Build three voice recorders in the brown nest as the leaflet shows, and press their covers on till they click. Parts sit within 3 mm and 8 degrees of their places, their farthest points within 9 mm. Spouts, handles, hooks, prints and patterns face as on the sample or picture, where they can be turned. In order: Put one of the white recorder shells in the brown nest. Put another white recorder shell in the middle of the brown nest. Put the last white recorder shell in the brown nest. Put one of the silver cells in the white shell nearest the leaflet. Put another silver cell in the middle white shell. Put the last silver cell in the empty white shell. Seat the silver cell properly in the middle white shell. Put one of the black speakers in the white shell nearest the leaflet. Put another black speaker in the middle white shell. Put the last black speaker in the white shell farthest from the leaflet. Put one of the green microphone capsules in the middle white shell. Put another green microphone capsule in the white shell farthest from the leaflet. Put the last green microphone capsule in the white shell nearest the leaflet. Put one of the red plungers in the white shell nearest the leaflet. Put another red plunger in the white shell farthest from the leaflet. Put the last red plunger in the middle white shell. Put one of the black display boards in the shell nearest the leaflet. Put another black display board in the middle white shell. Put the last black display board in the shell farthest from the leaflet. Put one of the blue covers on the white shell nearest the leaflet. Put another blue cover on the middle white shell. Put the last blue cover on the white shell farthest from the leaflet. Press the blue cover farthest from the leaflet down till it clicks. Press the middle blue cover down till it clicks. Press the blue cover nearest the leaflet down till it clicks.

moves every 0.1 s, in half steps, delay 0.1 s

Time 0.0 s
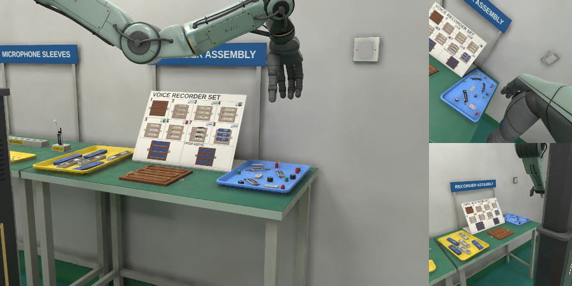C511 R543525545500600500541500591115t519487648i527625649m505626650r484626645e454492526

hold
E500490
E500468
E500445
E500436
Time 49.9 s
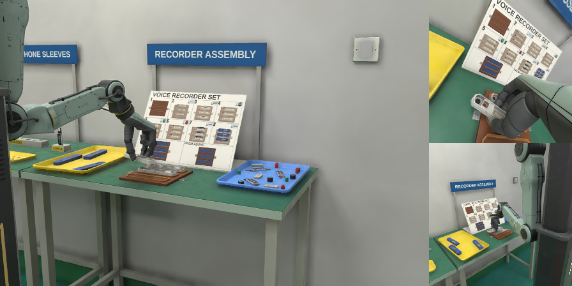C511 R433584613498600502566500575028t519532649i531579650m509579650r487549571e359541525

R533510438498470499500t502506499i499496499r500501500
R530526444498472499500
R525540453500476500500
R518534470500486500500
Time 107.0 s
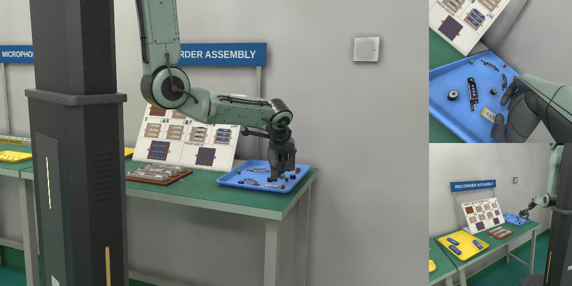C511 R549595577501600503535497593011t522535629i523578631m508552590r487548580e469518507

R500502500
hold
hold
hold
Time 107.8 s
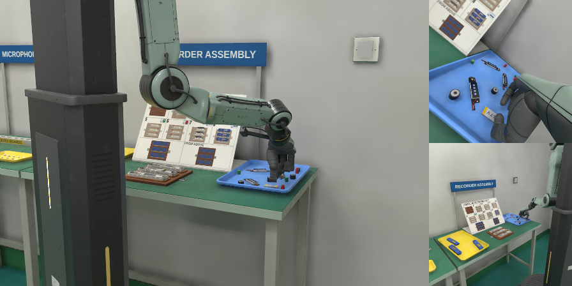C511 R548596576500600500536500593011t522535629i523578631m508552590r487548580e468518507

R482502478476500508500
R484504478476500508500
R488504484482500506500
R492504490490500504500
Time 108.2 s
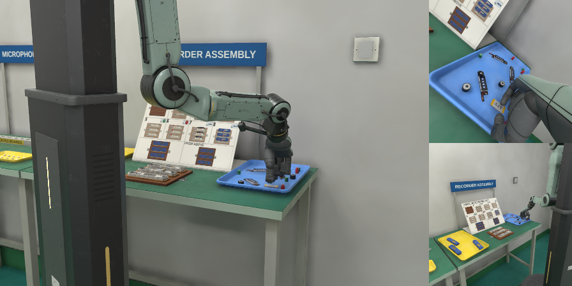C511 R544597571494598484535517592011t522535629i523578631m508552590r487548580e468518508

R496508496
R500510498498498502500
R500510500
R502508502500500500500
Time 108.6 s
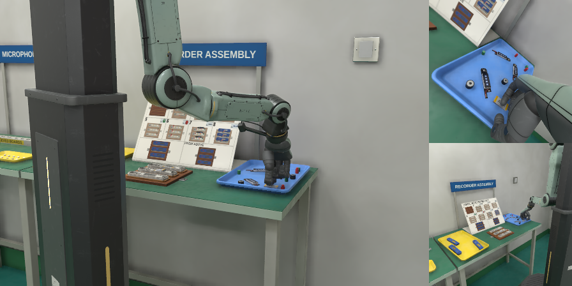C511 R543598570492598480534521592011t522535629i523578631m508552590r487548580e469518508

R506504506
R512504510
R516502514
R514502512
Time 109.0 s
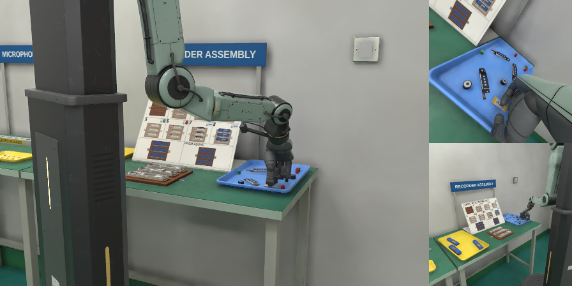C511 R545599571493598481534521592010t522535629i524576630m508552590r487548580e471518510

R510496508i499502501
R504490502
R500484500
R498484500502500500500
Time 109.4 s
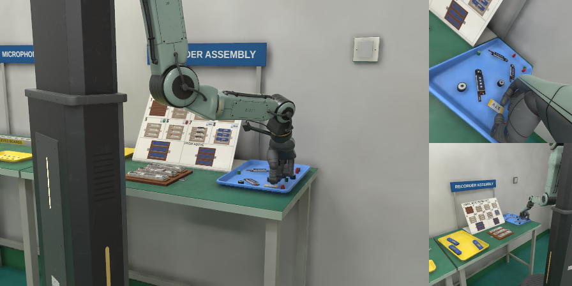C511 R547598573492598480534521592011t522535629i523578631m508552590r487548580e473518511

R502488504510500496500i500499500
R504494510518500494500
R506498514526500492500
R506500514530500490500
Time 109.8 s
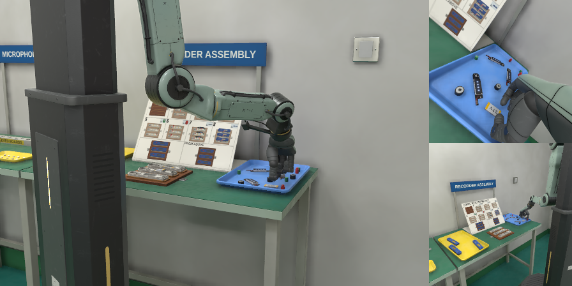C511 R547596574495599488535513593011t522535629i523578631m508552590r487548580e471518509

R504500510522500490500
R504500506512500494500
R502502502506500498500
hold
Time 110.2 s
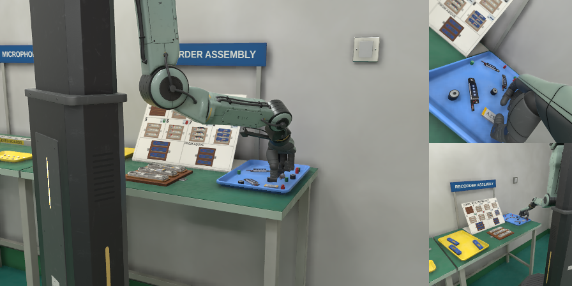C511 R549596577502600504535495594011t522535629i523578631m508552590r487548580e468518507

hold
hold
R498500500
hold
hold
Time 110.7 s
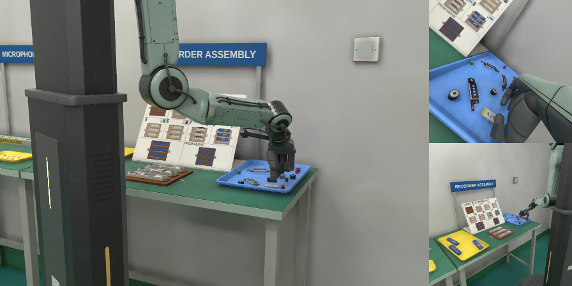C511 R548596577502600505535495594011t522535629i523578631m508552590r487548580e468518507

hold
R498500498496500502500
R496500494492500502500
R490500488486500504500
R484502482480500508500
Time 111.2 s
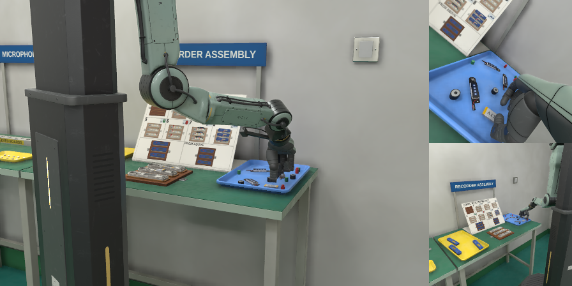C511 R548596577501600502535498594011t522535629i523578631m508552590r487548580e468518507

R484504478476500510500
R486504478476500508500
R490504486482500506500
R494506492490500504500
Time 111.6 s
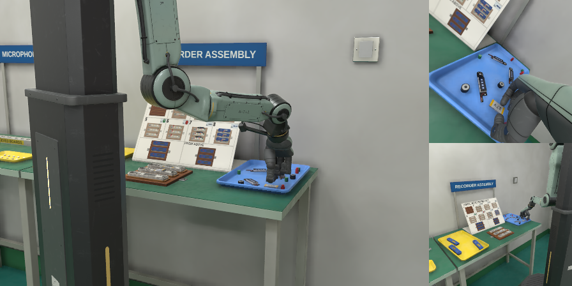C511 R545596572495599487535514593011t522535629i523578631m508552590r487548580e469518508

R496508496
R498508498
R500510500
R502508502
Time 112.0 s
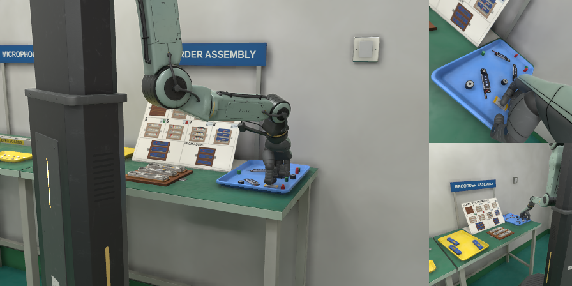C511 R543598570493598481534521592011t522535629i523578631m508552590r487548580e469518508

R508504508
R514502512498500500500i500501500
R518502514
R516502514i500502500
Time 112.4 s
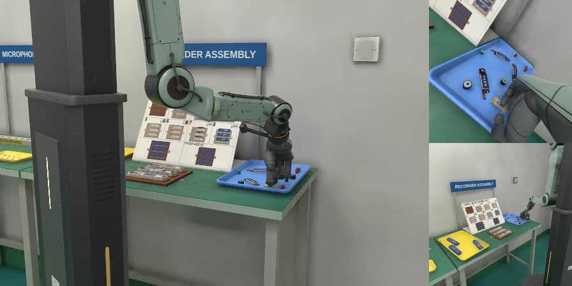C511 R545599571493598480534521592010t522535629i524576630m508552590r487548580e472518510

R510496510
R502488502
R500484500
R500484500502500500500
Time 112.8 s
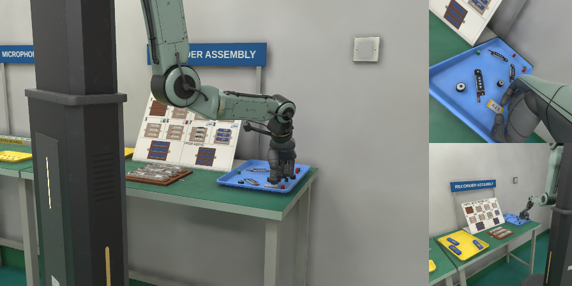C511 R547598573493598480534521592011t522535629i524578630m508552590r487548580e474517511

R502488504510500498500
R502494508518500494500
R502500512526500490500
R504500512530500488500
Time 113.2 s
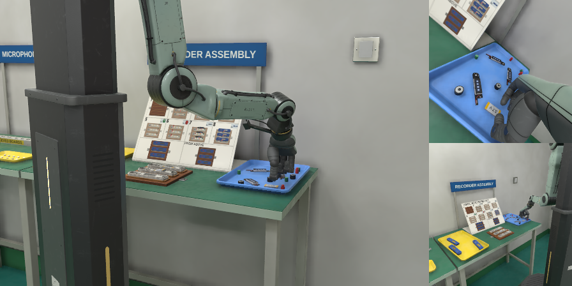C511 R547596574494599485534516593011t522535629i524578630m508552590r487548580e472518510

R502500508524500492500
R502500504514500496500
hold
hold
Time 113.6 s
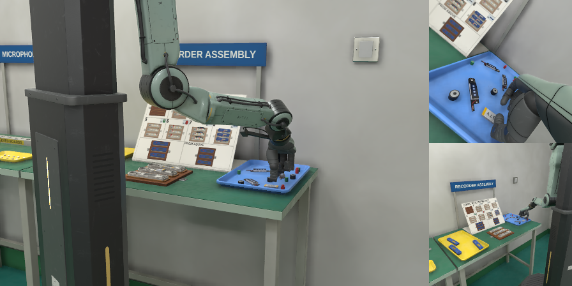C511 R548596577501600504535496594011t522535629i524578630m508552590r487548580e468518507

hold
hold
hold
R498500498498500500500
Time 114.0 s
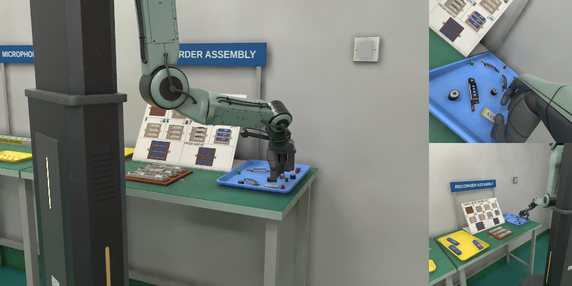C511 R548596577501600505535495594011t522535629i524578630m508552590r487548580e468518507

R496500494492500502500
R490502488484500506500
R486502482480500508500
R484504478476500508500
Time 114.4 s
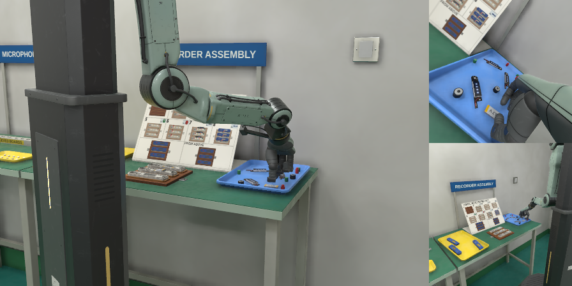C511 R547596575498600496535504594011t522535629i524578630m508552590r487548580e468518507

R486504478476500508500
R490504484482500506500
R494504492490500504500
R498508498
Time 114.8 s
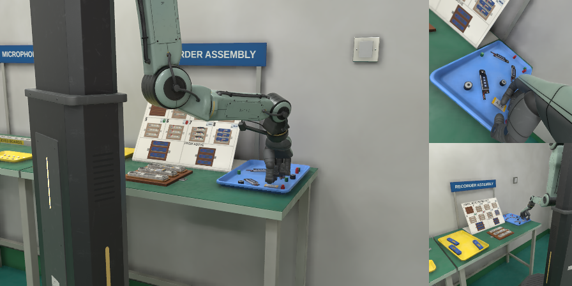C511 R544597570493598482534520592011t522535629i524578630m508552590r487548580e469518508

R498510500
R500510500
R500508500
R504504502
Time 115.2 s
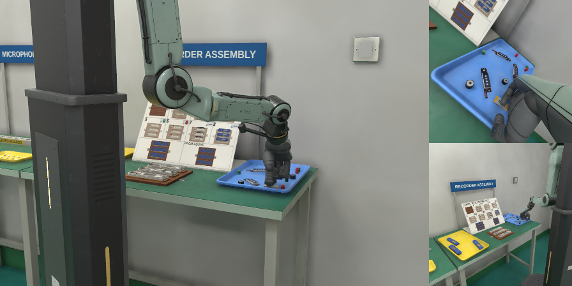C511 R543599570493598481534521592011t522535629i524578630m508552590r487548580e470518509

R508502506
R516502512498500500500i499500501
R520502518
R516502514i499501502
